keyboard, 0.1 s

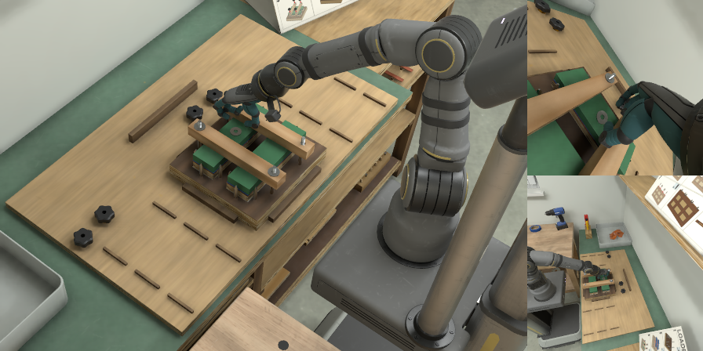R 17 1204 1117, 0 100 0, -93 0 37, 21, tips 14 16 91, 14 62 91, 5 36 62. Base. Camera 1326, 5 78 63, 100 -6 0

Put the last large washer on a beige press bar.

> e1
